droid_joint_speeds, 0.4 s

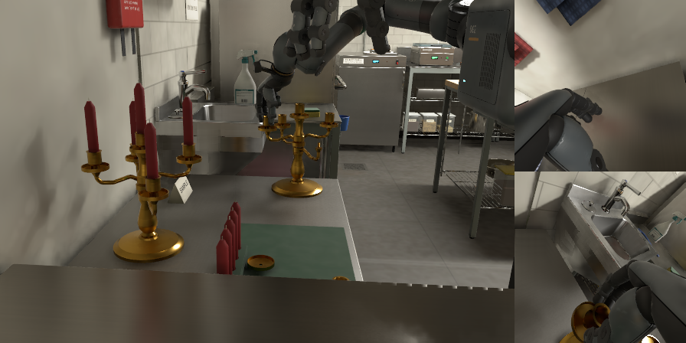R joints 84 72 -97 113 61 -87 127, 588 -294 1027, -2 1 -100, 45 -89 -2, 33, tips 16 22 124, 26 71 125, 6 72 125, -13 41 59. L joints -6 85 36 121 68 -99 54, 461 490 1262, 0 0 -100, -82 -58 0, 96, tips 17 13 122, 29 -106 123, 6 -107 125, -18 -107 121. Torso joints 727. Base. Camera 510 1035 1280, 8 -95 -30, -100 -8 1

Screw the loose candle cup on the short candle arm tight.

[-0.11, 0.59, -0.09, 0.27, -0.41, 1.37, -1.73, 0.63, 0.000, 0.000, 0.000, 0.000, 0.000, 0.000, 0.000, 0.000, 0.000, 0.000, -0.001, 0.008, 0.00, 0.00, 0.00, 0.00, 0.00, 0.00, 0.00, 0.00, 0.000, 0.000, 0.000, 0.000, 0.000, 0.000, 0.000, 0.000, 0.000, 0.000, 0.000, 0.000, 0.000, 0.000, 0.000, 0.000]
